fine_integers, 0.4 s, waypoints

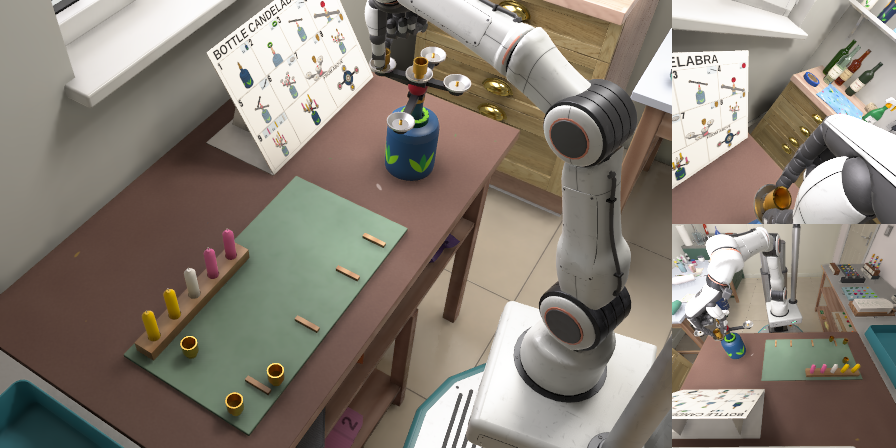R 551 -346 1059, 1 0 -100, 9 -100 0, 13, tips 22 41 177, 22 87 178, 9 63 100, -14 59 89, -31 58 80. Camera 187 834 1934, 24 -62 -75, -93 -37 1
55128,-34576,105877,-31366,-1354,-153,1323,2156,4076,17746,2193,8733,17845,934,6326,9986,-1390,5857,8887,-3073,5771,8006

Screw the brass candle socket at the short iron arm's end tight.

55320,-34493,105877,-31346,-1343,-153,1346,727,4263,17670,3599,8738,17829,927,6314,9984,-1397,5853,8859,-2984,5781,7910
